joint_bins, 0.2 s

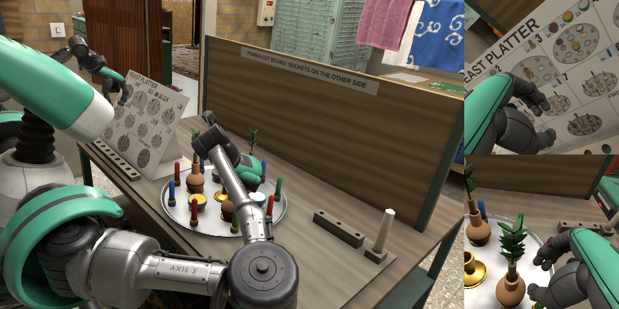R joints 111 60 -79 129 -116 83 -78, 517 -127 150, 19 36 -91, 91 -42 2, 25, tips 15 27 124, 23 67 125, 6 67 126, -10 40 66, -22 39 60. L joints 116 96 -69 111 87 -87 20, 449 459 210, -1 1 -100, -99 -12 1, 25, tips 15 -27 124, 23 -67 126, 7 -67 125, -10 -40 66, -22 -39 60. Torso joints 155. Base. Camera -29 -672 620, 61 65 -45, 75 -65 7

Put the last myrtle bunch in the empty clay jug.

132 117 122 115 135 128 130 66 128 128 128 128 128 128 128 128 128 128 128 128 128 128 128 127 128 127 128 128 129 128 68 128 128 128 128 128 128 128 128 128 128 128 128 128 128 128 129 128 128 128
